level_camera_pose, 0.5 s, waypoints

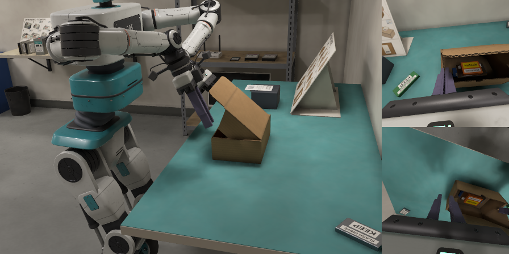R 31 432 1105, 40 91 -10, 16 4 99, 24. L 130 478 1347, 72 66 -22, -26 -4 -96, 2. Base. Camera 1379, -2 38 93, 100 5 0
R508608526540591490516504599024 L533620587572566478474496404002 B500500500

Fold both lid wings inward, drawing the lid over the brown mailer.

R513588526527596497436520574024 L533620587571566478474496403000
